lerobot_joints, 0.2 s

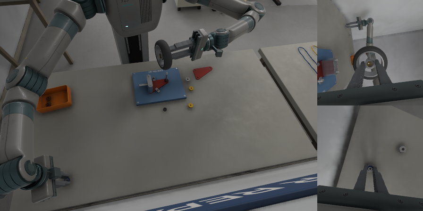R joints 76 44 -58 53 68 -101 -86, 730 -525 805, 0 0 -100, -100 0 0, 19. L joints 66 57 -70 131 148 -20 23, 453 18 1020, 0 -100 0, 0 0 100, 34. Torso joints 562. Base. Camera 896 -216 1508, -42 20 -88, 38 92 2
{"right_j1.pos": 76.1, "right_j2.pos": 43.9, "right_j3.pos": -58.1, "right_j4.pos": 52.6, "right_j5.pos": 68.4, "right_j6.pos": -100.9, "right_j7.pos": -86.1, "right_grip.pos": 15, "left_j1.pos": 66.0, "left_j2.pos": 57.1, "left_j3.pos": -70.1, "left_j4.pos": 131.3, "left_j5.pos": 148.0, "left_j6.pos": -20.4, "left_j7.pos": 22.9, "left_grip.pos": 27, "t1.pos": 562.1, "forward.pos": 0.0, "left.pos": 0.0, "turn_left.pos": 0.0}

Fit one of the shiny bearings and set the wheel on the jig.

{"right_j1.pos": 75.6, "right_j2.pos": 43.9, "right_j3.pos": -58.0, "right_j4.pos": 52.6, "right_j5.pos": 68.4, "right_j6.pos": -100.4, "right_j7.pos": -86.2, "right_grip.pos": 15, "left_j1.pos": 65.4, "left_j2.pos": 57.0, "left_j3.pos": -69.6, "left_j4.pos": 131.3, "left_j5.pos": 148.4, "left_j6.pos": -20.3, "left_j7.pos": 22.5, "left_grip.pos": 0, "t1.pos": 562.4, "forward.pos": 0.0, "left.pos": 0.0, "turn_left.pos": 0.0}
